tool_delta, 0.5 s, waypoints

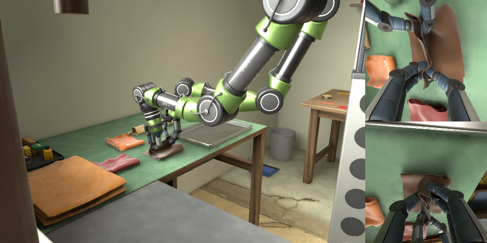R -58 489 1295, -3 98 -22, 82 -10 -56, 0, tips 0 -5 147, 12 8 148, -12 7 148. L -119 490 1229, -4 90 43, 49 39 -78, 0, tips 0 7 146, 12 -6 147, -12 -6 148. Base. Camera 534, 0 30 95, 100 1 0

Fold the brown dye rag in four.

R501491499513504499532t500479499i500518499m500518499 L497491502506496499533t500520499i500480500m500481499 B500500500
